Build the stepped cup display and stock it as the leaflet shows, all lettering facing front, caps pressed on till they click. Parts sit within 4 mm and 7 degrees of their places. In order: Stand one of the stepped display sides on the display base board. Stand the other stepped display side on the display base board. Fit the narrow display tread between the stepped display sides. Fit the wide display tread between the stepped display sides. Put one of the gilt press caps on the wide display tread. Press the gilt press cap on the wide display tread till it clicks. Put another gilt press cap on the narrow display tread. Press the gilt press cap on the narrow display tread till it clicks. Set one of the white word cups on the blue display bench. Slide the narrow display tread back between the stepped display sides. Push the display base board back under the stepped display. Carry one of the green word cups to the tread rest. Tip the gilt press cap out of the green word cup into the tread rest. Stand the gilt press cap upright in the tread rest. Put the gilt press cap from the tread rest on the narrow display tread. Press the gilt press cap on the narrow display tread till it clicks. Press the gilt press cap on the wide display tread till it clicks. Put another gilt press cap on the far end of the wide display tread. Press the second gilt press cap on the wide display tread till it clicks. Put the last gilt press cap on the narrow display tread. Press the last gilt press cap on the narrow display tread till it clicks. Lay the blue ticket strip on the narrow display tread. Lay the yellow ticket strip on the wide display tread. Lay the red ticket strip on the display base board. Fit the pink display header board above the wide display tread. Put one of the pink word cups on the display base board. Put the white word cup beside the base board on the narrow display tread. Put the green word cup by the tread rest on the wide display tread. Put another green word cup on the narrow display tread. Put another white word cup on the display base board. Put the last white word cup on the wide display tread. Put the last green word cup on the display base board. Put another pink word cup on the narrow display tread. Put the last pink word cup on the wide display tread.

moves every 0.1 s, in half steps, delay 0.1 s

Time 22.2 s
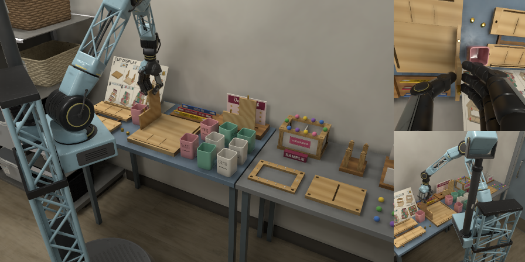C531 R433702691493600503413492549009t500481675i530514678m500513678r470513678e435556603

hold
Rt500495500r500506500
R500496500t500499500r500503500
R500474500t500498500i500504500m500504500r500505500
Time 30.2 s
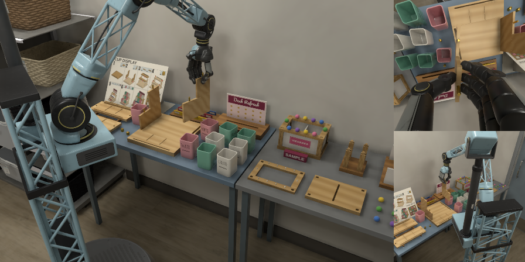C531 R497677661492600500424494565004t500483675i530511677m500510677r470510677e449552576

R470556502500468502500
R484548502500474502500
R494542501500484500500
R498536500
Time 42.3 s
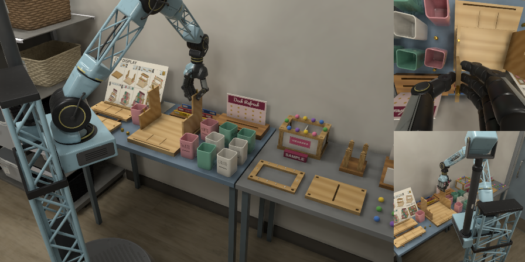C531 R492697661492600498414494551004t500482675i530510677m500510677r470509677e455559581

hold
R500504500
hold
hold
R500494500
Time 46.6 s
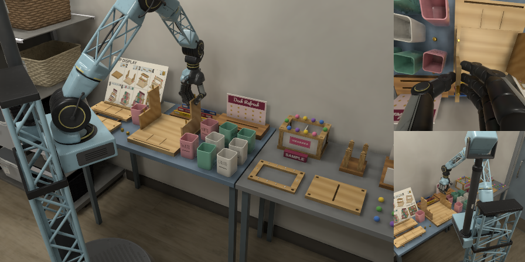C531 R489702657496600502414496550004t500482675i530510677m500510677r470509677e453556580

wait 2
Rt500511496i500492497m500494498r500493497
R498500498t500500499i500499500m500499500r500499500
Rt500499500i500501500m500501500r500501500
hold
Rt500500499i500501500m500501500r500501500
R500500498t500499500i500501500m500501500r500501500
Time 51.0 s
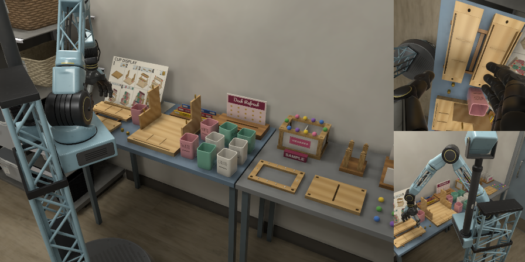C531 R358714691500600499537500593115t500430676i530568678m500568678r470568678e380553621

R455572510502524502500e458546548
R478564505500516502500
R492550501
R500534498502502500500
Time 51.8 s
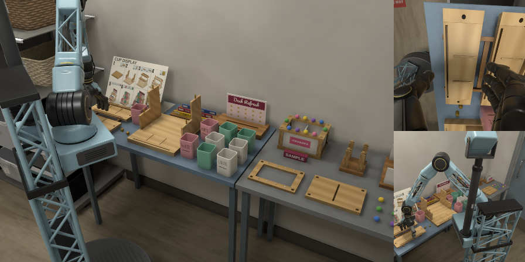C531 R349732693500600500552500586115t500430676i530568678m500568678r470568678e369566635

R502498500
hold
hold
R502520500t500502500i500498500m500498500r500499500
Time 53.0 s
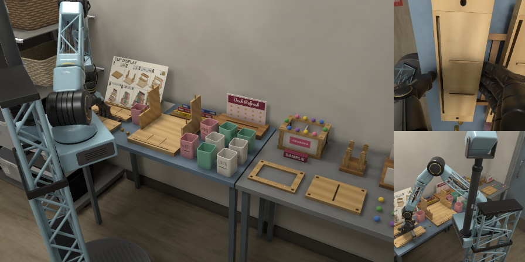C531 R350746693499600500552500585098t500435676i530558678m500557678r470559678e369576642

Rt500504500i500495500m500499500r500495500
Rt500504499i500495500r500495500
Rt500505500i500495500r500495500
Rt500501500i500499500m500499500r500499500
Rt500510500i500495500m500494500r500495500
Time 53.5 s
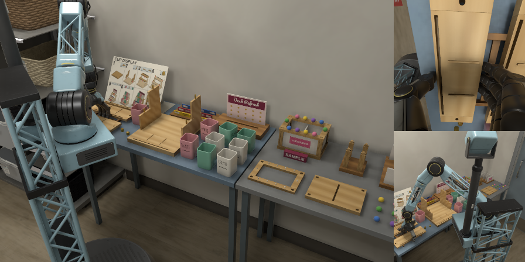C531 R350747693499600500552500585090t500441676i530553678m500554678r470554678e368576643

Rt500521499i500489500m500488500r500490500
Rt500529497i500485499m500485499r500485499
R500496498
R502482498t500529497i500483499m500484499r500483499
R503464495
R518444481
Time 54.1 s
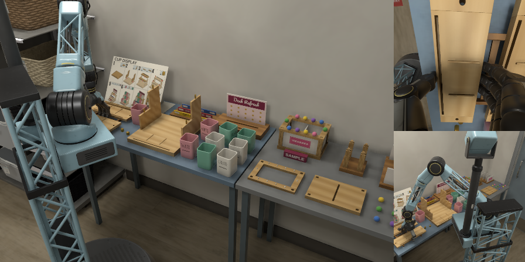C531 R350745693499600500552500585088t500441676i530553678m500553678r470553678e368575642

R535434459
R554434440
R564442426498498500500
R570452420
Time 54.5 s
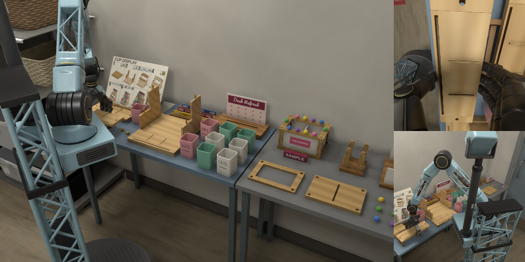C531 R358732684499600501552500585088t500441676i530553678m500553678r470553678e373563633

R572458419
R576462421
R581462426
R588462435
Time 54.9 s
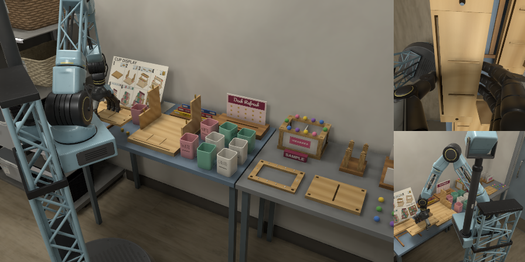C531 R374724667499600500552500586088t500441676i530553678m500553678r470553678e383552620

R595462444
R603464455
R606464465
R608464477
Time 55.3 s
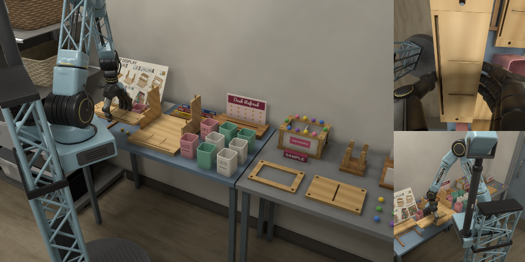C531 R394716656499600500552500586088t500441676i530553678m500553678r470553678e395544607

R609464487500500498500
R611468497
R613468502
R614472506
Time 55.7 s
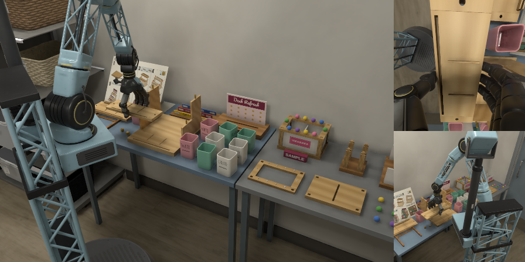C531 R417709654500600500551500586088t500441676i530553678m500553678r470553678e406541597

R614474508
R612482509
R608492509
R586512506
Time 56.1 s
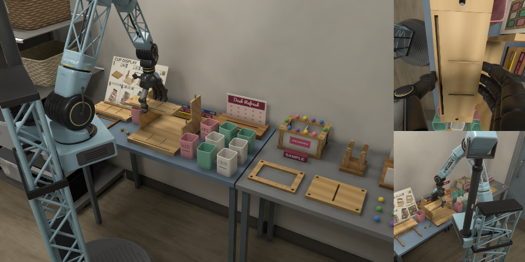C531 R443705656499600500551500586088t500441676i530553678m500553678r470553678e419543593

R559530504500498500500
R529536502
R508532501
R498524498
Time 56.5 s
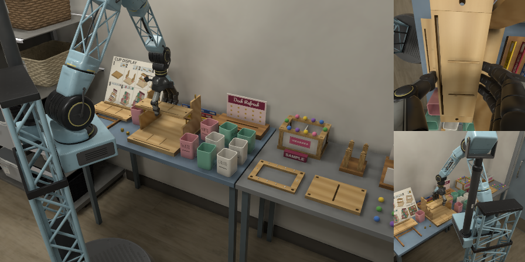C531 R452711657499600500551501586088t500441676i530553678m500553678r470553678e426547596

R498514498
R500508500
hold
R498500500
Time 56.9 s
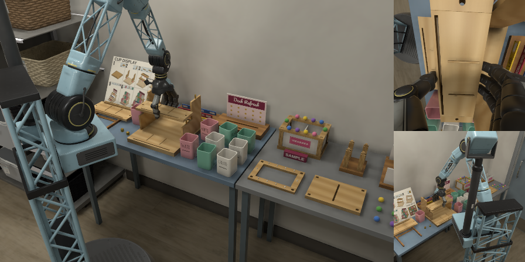C531 R451714657499600500551500586088t500441676i530553678m500553678r470553678e427549598

hold
hold
hold
R502506500502502498500
R504512499
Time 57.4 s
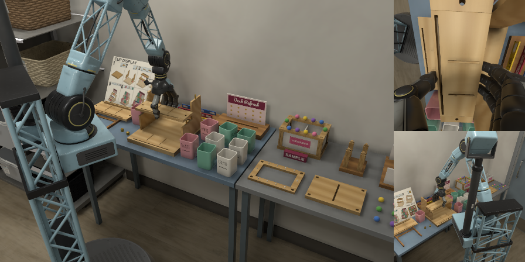C531 R451714657500600500551500586088t500441676i530553678m500553678r470553678e427549599

R502514500
R502510500
R500508500
R500508500
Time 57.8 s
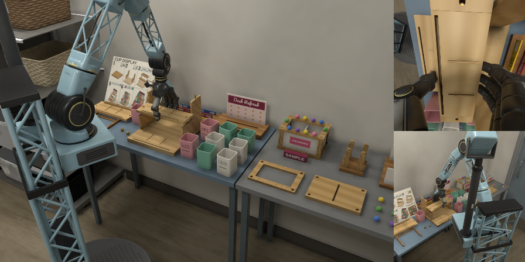C531 R452717657500600501551499586088t500441676i530553678m500553678r470553678e428550601

R500506500
R500502500
hold
hold
R500508500
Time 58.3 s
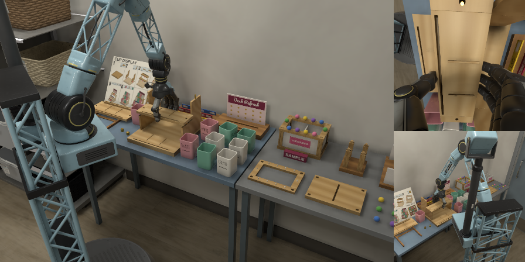C531 R452718657500600501551499586088t500441676i530553678m500553678r470553678e428551602

R500516498
R500518498
R500514500
R500508500
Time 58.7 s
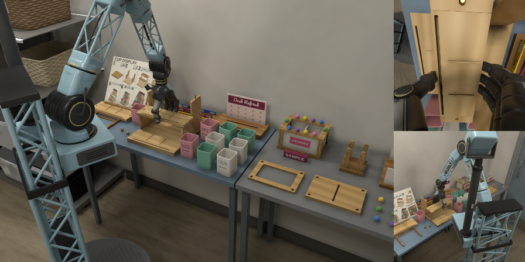C531 R452722657500600501551499586088t500441676i530553678m500553678r470553678e429553604

R500504500
hold
R500502500
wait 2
Rt500515500i500492500m500492500r500492500
R500500500t500499500i500499500m500499500r500499500
Ri500501500m500501500r500501500
hold
Rt500501500i500501500m500501500r500501500
Rt500499500i500501500m500501500r500501500
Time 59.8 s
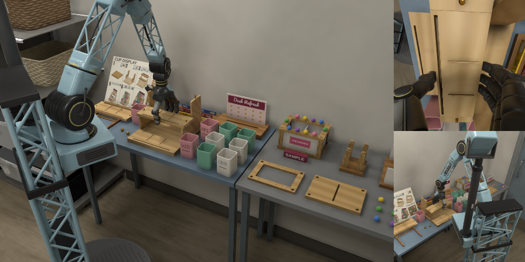C531 R452723657500600501551499586092t500439676i530555678m500555678r470555678e429553604

Rt500496500i500505500m500505500r500505500
Rt500491500i500511500m500511500r500510500
Rt500488500i500513500m500512500r500512500
Rt500489500i500512500m500512500r500512500
Rt500488500i500511500m500511500r500511500
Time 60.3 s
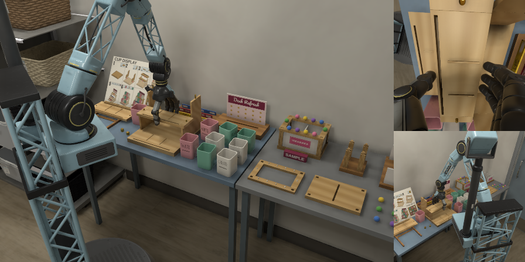C531 R452723657500600501551499586108t500432676i530564678m500564678r470564679e429553604

Ri500509500m500509500r500509500
Rt500495500m500506500
hold
hold
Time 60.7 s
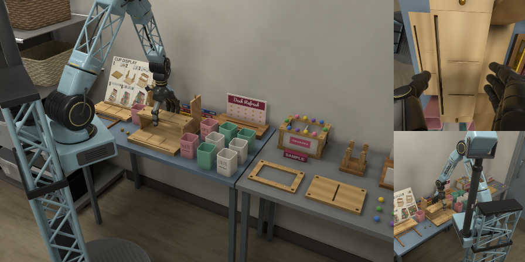C531 R452723657500600501551499586130t500421676i530575679m500575678r470575679e429553604

R500474500
R500450500
R500440498
R500448498500502500500
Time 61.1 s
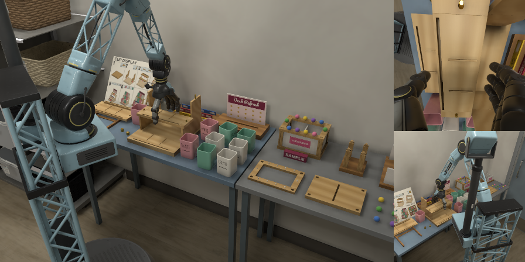C531 R452718657501600501551499586132t500421676i530576679m500576678r470576679e428550601

R500452500t500501500e489476463
R498448502e487476463
R493432505
R482416517
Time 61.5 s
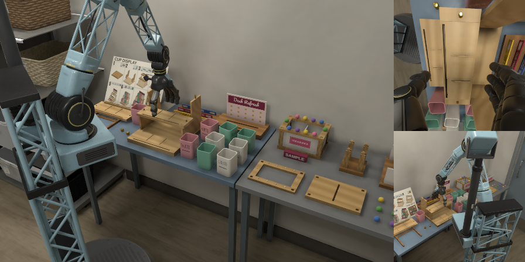C531 R452707657501600501552499585131t500421676i530576679m500576678r470576679e424545593

R462414532
R444424544
R427444559
R418464566
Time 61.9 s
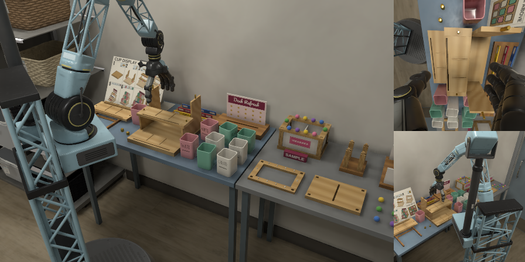C531 R444690663501600501552498585131t500422676i530576679m500576678r470576679e415538587

R413484569
R411496571
R411506571
R411512571
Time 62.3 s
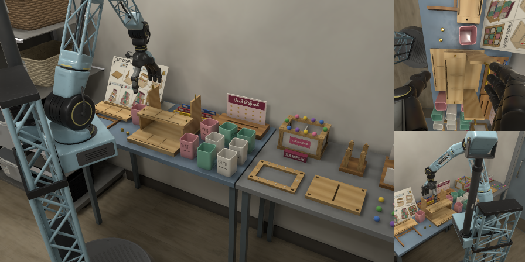C531 R426685677501600501552499585131t500422676i530576679m500576678r470576679e408539593

R411516571
R411520569500500502500
R411522569
R413524569
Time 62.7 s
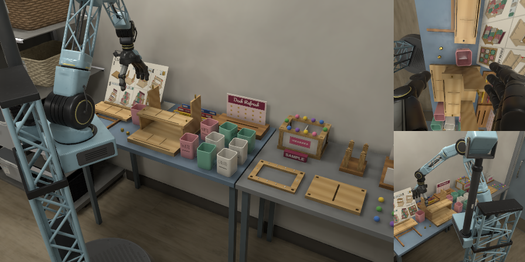C531 R408688692501600500552500585131t500422676i530576679m500576678r470576679e404544604

R414530566
R416536566
R418544566
R422552561
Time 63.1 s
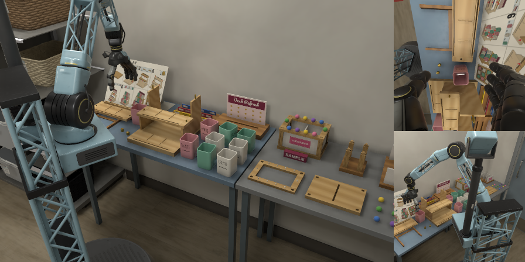C531 R387695708500600500552500585131t500422676i530576679m500576678r470576679e396555622

R427562557
R434572552
R447586542
R458596532
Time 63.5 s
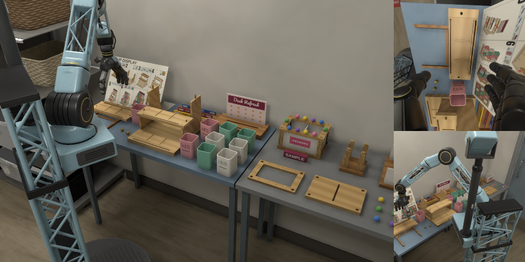C531 R374707719500600499552500585131t500422676i530576679m500576678r470576679e391564632

R474590518
R489576510
R498558502
R502542498
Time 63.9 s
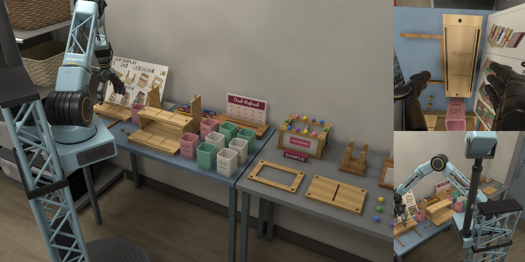C531 R367725724500600500552500585131t500422676i530576679m500576678r470576679e386576643

R502526498
R502514498
hold
R500502500
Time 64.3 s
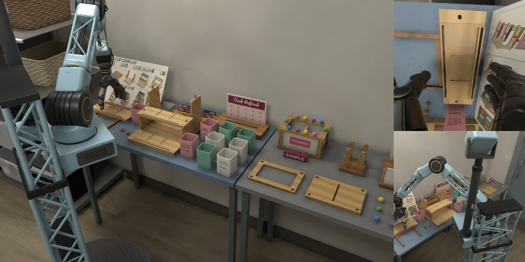C531 R368732724500600500552500585131t500422676i530576679m500576678r470576679e386580646

R500500500
hold
R502504498t500502500i500499500m500499500
R504520499498498500500t500505500i500496500m500496500r500497500
R506538501
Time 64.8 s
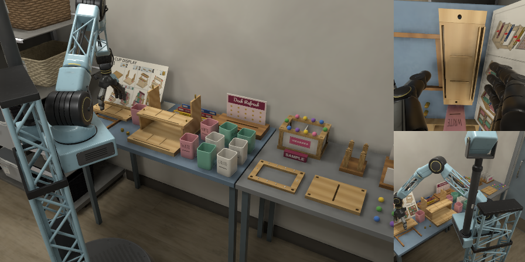C531 R368732724500600500552500585131t500422676i530576679m500576678r470576679e386580646

R506548501t500504500i500496500m500496500r500497500e509534521
R502546500i500496500m500496500r500497500
R502542498t500502500i500496500m500496500r500497500
R500536500t500502500i500496500m500496500r500496500
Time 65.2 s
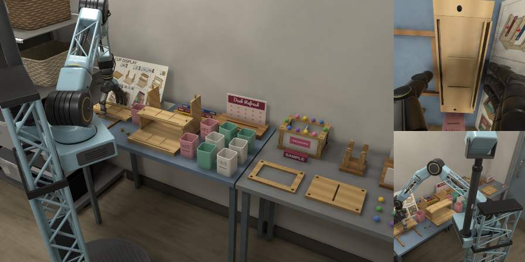C531 R368742724500600499551501586120t500427676i530571678m500571678r470572679e387588651

R500526500t500503500i500496500m500496500
R500512500t500503500i500496500m500495500r500496500
R500504498t500503500i500496500m500495500r500496500
Rt500503500i500496500m500495500
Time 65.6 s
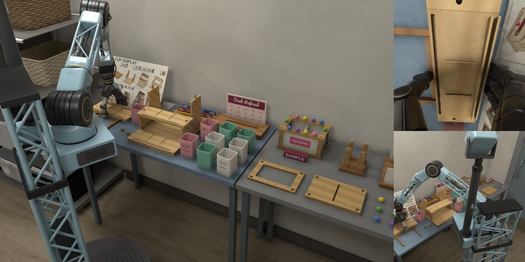C531 R368747724500600499551501586114t500429676i530567678m500567678r470569679e387590652

Rt500504500i500496500m500495500r500496500
Rt500504500i500501500m500501500r500496500
Rt500504500i500501500m500501500r500496500
Rt500499500r500496500
Rt500504501i500498500m500497500r500499500
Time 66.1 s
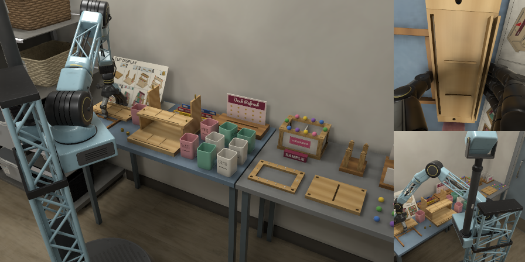C531 R368747724500600499551501586108t500432676i530564678m500563678r470563678e387590652

Rt500515500i500492500m500492500r500493500
Rt500526499i500487500m500486500r500488500
R500498500t500529499i500486500m500485500r500485500
R502484500t500530498i500484500m500483500r500484500
R502468500r500483500
R500452500
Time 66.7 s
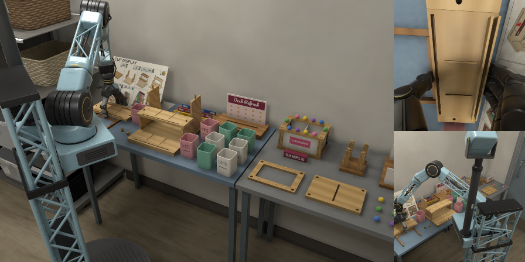C531 R368746724500600499551501586104t500435676i530562678m500562678r470562678e387590652

R500442500
R502434500
R504426499
R510410497
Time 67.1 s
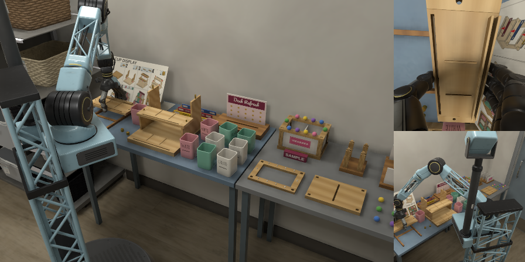C531 R369735724500600500551500586104t500435676i530562678m500562678r470562678e387582647

R515398492
R526392486
R538394483
R550402479
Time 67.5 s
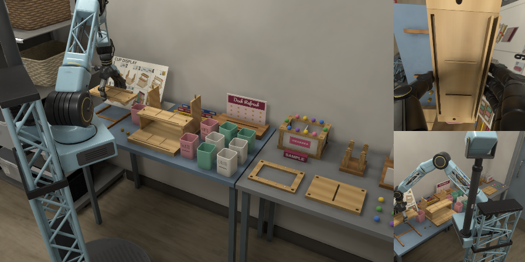C531 R372716722500600500551500586104t500435676i530562678m500562678r470562678e390570638

R557410474
R568418468
R578428463
R587440460
